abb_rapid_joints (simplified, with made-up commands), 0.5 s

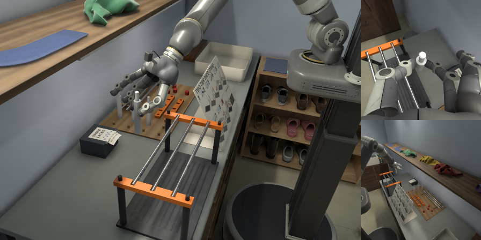R joints -20 39 25 99 17 4 44, 603 516 333, 36 59 -72, 87 -49 4, 17, tips 0 -22 175, 30 95 176, 0 18 177, -30 95 177. Torso joints 914. Base. Camera 262 1267 820, 22 -81 -54, -95 -30 5
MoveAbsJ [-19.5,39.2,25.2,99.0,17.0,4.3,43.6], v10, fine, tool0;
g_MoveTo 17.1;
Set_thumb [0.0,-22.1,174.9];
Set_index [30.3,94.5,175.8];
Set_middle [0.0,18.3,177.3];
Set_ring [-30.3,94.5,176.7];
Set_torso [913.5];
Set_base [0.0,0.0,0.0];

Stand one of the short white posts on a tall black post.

MoveAbsJ [-42.0,43.5,8.5,83.3,13.1,12.0,57.3], v300, fine, tool0;
g_MoveTo 2.1;
Set_thumb [0.0,-16.4,172.9];
Set_index [30.3,94.6,175.7];
Set_middle [0.0,8.7,173.4];
Set_ring [-30.3,94.4,176.8];
Set_torso [912.4];
Set_base [-0.1,0.0,0.0];
